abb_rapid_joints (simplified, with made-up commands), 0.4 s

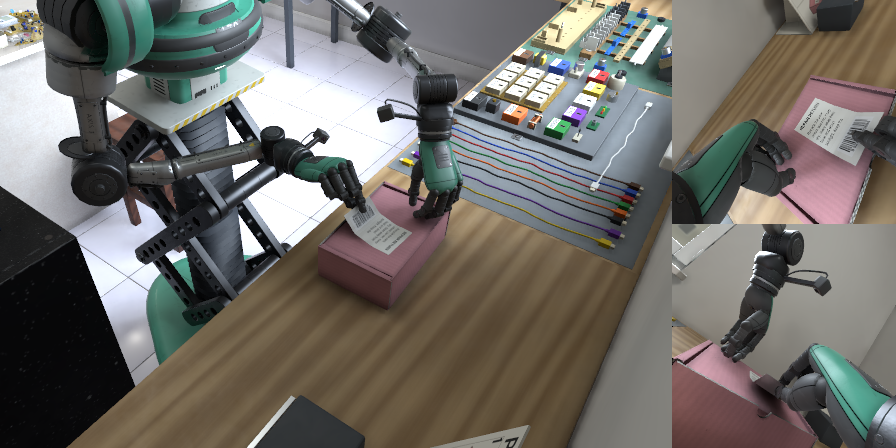R joints -2 13 -54 109 -85 -63 82, 423 -12 867, 78 -14 -61, 61 -4 79, 0, tips 15 42 124, 17 52 125, 6 45 63, -10 43 56, -22 42 51. L joints 49 32 -52 95 52 -76 19, 500 72 853, -27 1 -96, -84 49 24, 12, tips 15 -32 124, 21 -60 125, 4 -59 124, -12 -60 121, -28 -63 109. Torso joints 278. Base. Camera 846 -684 1535, -43 61 -67, 81 59 2
T_ROB_R: MoveAbsJ [-2.4,13.2,-53.7,109.4,-85.3,-62.8,81.9], v10, fine, tool0;
T_ROB_R: g_MoveTo 0.0;
T_ROB_R: Set_thumb [15.2,41.7,124.4];
T_ROB_R: Set_index [16.6,51.6,125.5];
T_ROB_R: Set_middle [6.1,44.7,62.9];
T_ROB_R: Set_ring [-10.0,42.6,55.8];
T_ROB_R: Set_little [-22.0,41.9,51.0];
T_ROB_L: MoveAbsJ [49.0,31.6,-52.0,94.7,51.6,-76.1,19.2], v10, fine, tool0;
T_ROB_L: g_MoveTo 11.9;
T_ROB_L: Set_thumb [15.0,-32.4,124.2];
T_ROB_L: Set_index [20.9,-59.7,125.1];
T_ROB_L: Set_middle [3.8,-58.8,124.1];
T_ROB_L: Set_ring [-12.2,-59.7,121.1];
T_ROB_L: Set_little [-27.7,-63.5,109.1];
Set_torso [278.2];
Set_base [0.0,0.0,0.0];

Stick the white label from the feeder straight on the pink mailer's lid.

T_ROB_R: MoveAbsJ [-2.0,12.7,-52.6,112.2,-83.1,-62.2,77.9], v50, fine, tool0;
T_ROB_R: Set_thumb [18.5,55.9,118.8];
T_ROB_R: Set_index [19.5,36.6,119.5];
T_ROB_R: Set_middle [6.1,44.8,62.9];
T_ROB_R: Set_ring [-10.3,42.2,56.0];
T_ROB_R: Set_little [-21.5,41.6,51.0];
T_ROB_L: MoveAbsJ [48.7,31.6,-52.2,94.3,51.5,-76.0,19.2], v10, fine, tool0;
T_ROB_L: g_MoveTo 14.4;
T_ROB_L: Set_thumb [15.4,-33.2,124.0];
T_ROB_L: Set_index [20.9,-61.1,125.5];
T_ROB_L: Set_middle [3.8,-62.3,125.6];
T_ROB_L: Set_ring [-12.7,-63.1,121.9];
T_ROB_L: Set_little [-27.7,-64.1,108.9];
Set_base [0.0,-0.1,0.0];
